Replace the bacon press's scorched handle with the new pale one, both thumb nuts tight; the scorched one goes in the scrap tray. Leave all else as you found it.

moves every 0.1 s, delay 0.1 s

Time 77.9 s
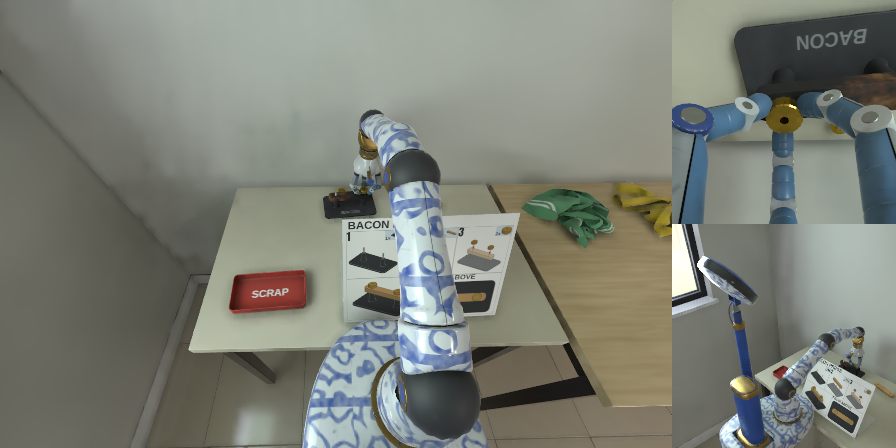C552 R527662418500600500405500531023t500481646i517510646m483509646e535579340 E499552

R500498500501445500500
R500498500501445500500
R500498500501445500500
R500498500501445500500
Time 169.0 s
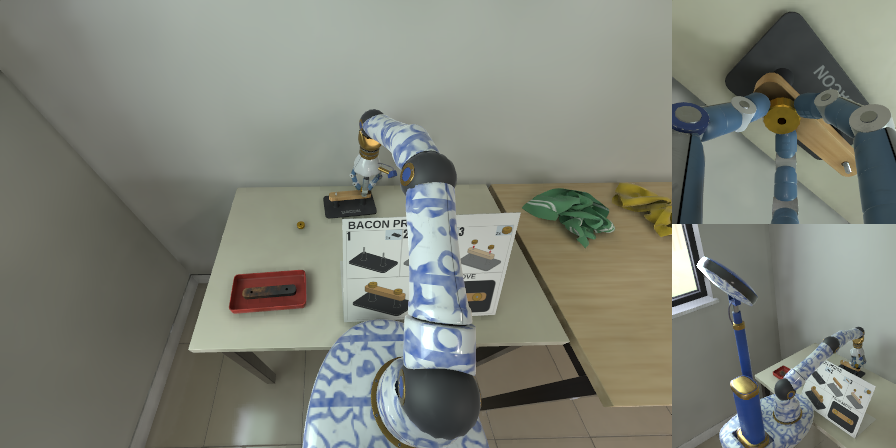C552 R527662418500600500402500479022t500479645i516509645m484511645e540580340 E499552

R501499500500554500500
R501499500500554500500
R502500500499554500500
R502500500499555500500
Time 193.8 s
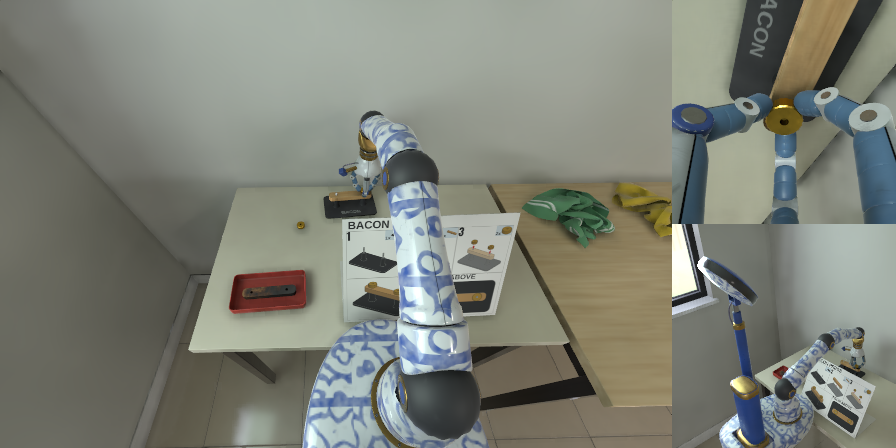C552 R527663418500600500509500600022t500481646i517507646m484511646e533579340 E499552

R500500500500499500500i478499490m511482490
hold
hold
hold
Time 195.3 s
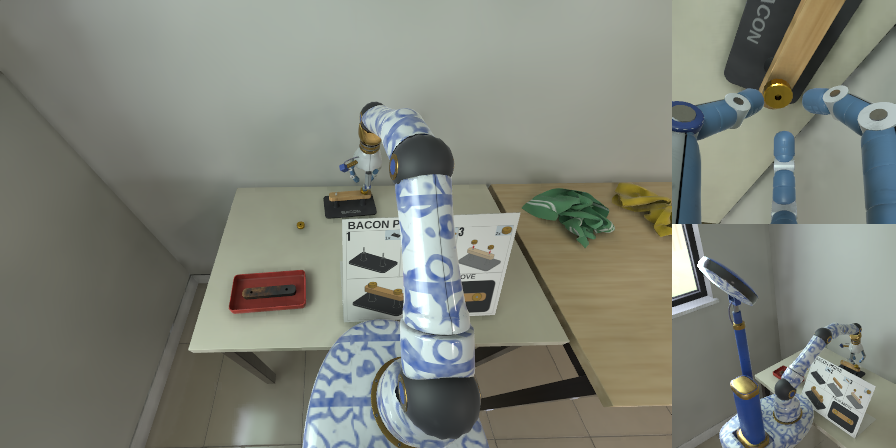C552 R525651417499599515491485598039t500472646i524513646m477514646e534567333 E499552

R473495484533477497500
R467505481535473495500i501501500m499501500
R461513478527469491500
R456519478516465486500
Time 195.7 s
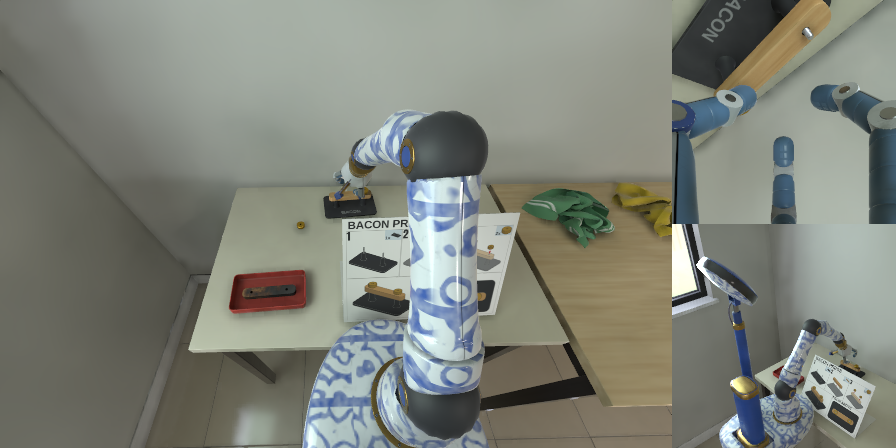C552 R513650412492582556457446572047t500468646i527516646m473516646e532548316 E499552

R456522479509464481500
R457522479506463479500
R456521480499463479500
R459520483492466479500
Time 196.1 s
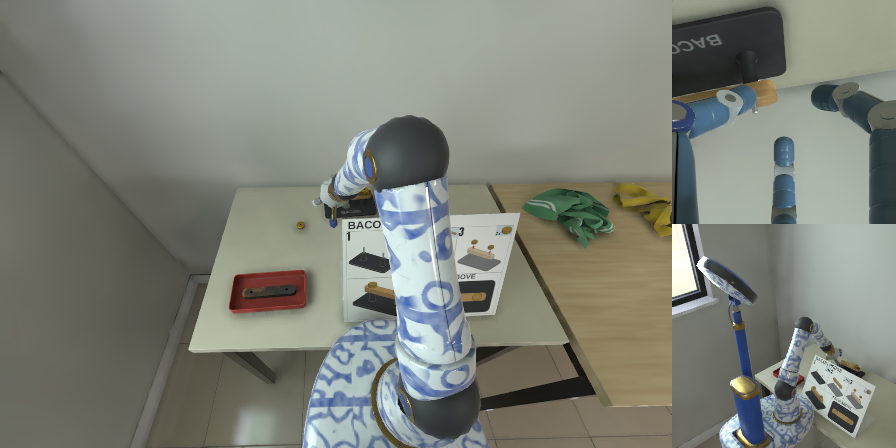C552 R492660402481580556411461526048t500468646i528516646m473516646e520549315 E499552

R465517487482470479500e520522529
R467514489473473479500e516535539
R469514490470475482500e501547541
R472516490472478485500e485554537
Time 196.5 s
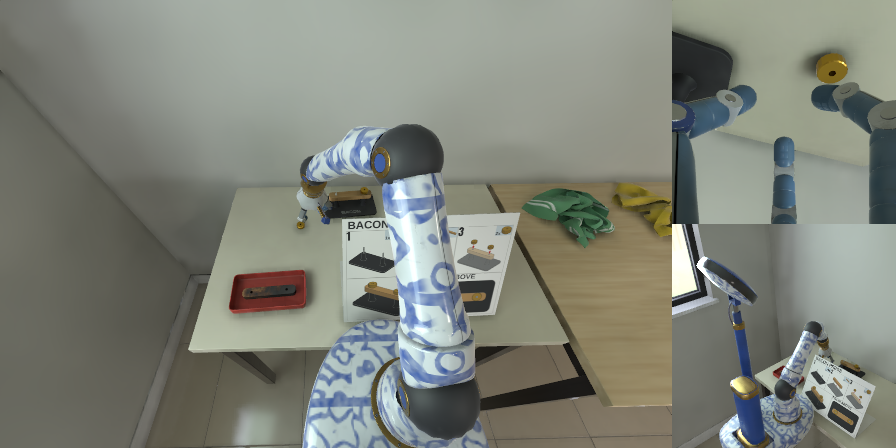C552 R478667396492598520400493493048t500468646i528516646m473516646e524562329 E499552

R479517491480482490500
R487515494489488494500
R494510496496494498500
hold
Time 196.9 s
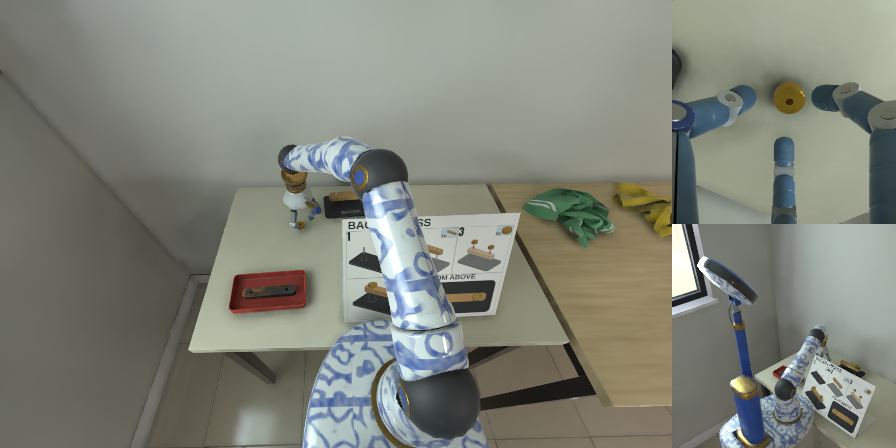C552 R472673393500600500403500475048t500468646i528516646m473516646e519575336 E499552

hold
R501499500500500500500
hold
R500500500t500501500i498499500m501499500
R499504500t500507500i494496500m506496500
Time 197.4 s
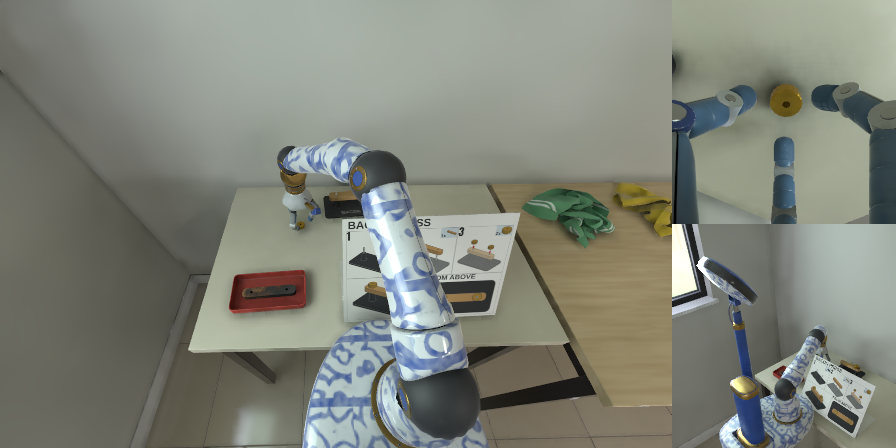C552 R472673393500600500403500474048t500468646i528516646m473516646e518576336 E499552

R499508500t500511500i490494500m509494500
R500511500t500511500i490494500m510495500
R500511499t500502499i496498499m503498499
R500508499t500501500i499500500m501500500
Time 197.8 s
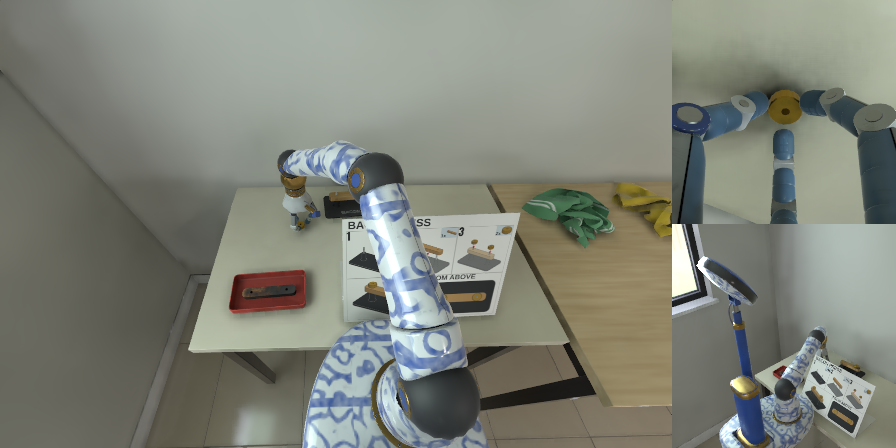C552 R472677393500600500403500474027t500479646i518510647m481511646e518577337 E499552

R500505500i499500500
R500503500t500505499i494496498m506497498
R500501500t500509497i488493495m511493495
Rt500507497i490494495m509494496
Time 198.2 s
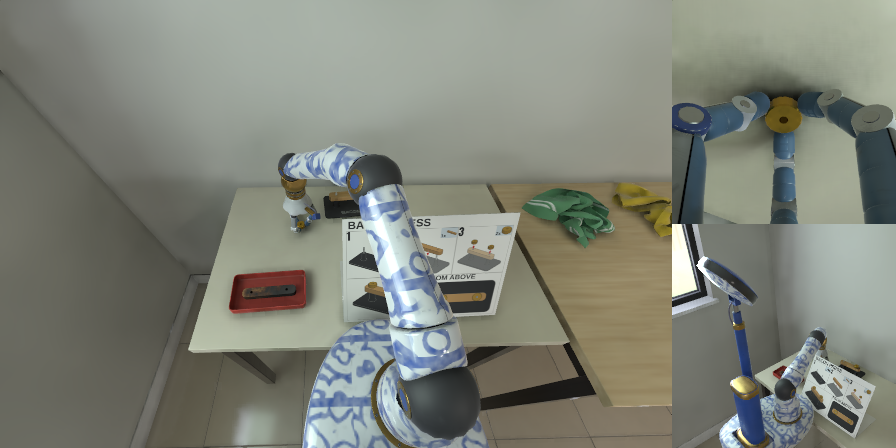C552 R471679393500600500403500474025t500479646i517510646m482510646e517579337 E499552

Ri491495496m508495497
hold
Rt500507497
R501499500m509495496
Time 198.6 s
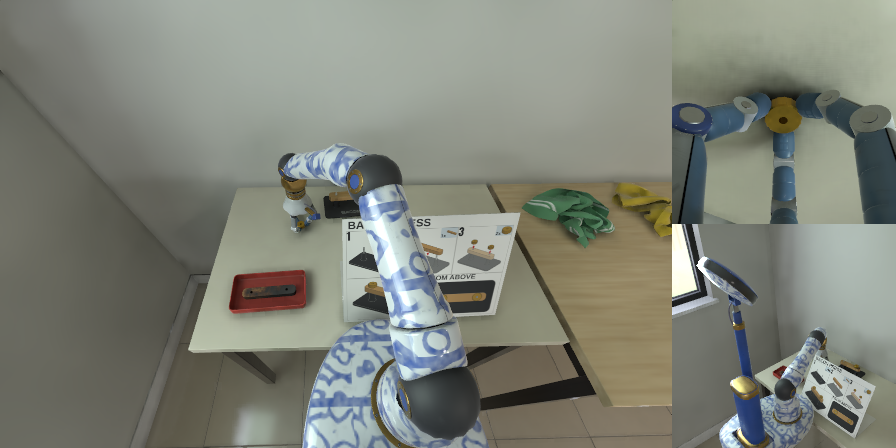C552 R471679393500600500403500474023t500480646i516510646m483510646e517579337 E499552

R502492501500497500500
R503483502500492500500i490494495
R512475509501480500500
R521471516501467500500t500508497m510494495
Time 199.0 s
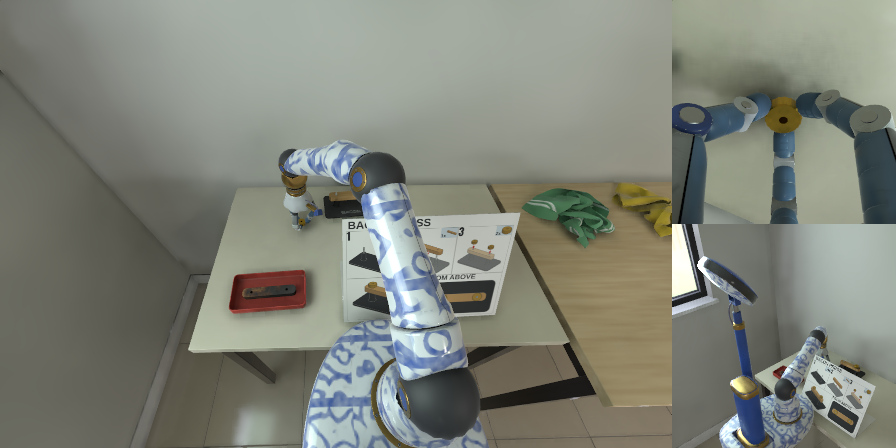C552 R474673394500600500408500461023t500480646i517509646m483510646e520576337 E499552

R530472522500457500500t500509496i488494494m511493494
R533474524500451500500i488493494m512493494
R535475525500449500500
R535476525501449500500
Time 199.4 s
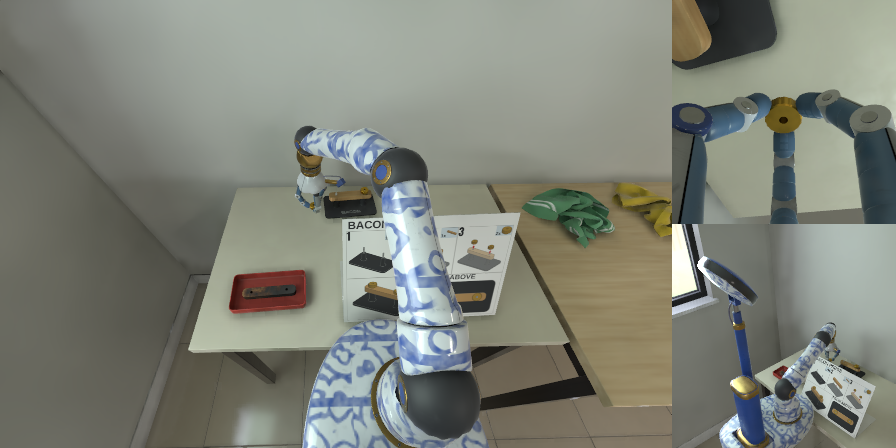C552 R485663402500600500445500416023t500480646i517509646m483510646e528576338 E499552

R532479524501455500500
R528484520501464500500
R520494515500474499500
R513503509500483499500
